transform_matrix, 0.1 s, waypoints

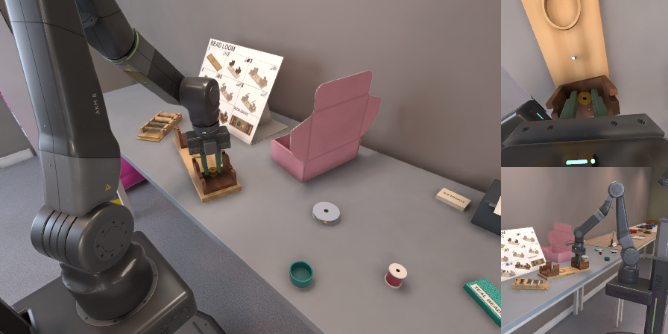R 401 94 49, 0 0 -100, 88 -47 0, 26. Base. Camera 54 -440 514, 55 59 -59, 72 -70 -3
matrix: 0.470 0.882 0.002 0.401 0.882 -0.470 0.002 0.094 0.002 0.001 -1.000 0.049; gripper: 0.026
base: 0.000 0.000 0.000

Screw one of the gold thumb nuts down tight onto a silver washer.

matrix: 0.819 0.574 0.001 0.401 0.574 -0.819 -0.001 0.094 0.000 0.001 -1.000 0.048; gripper: 0.016
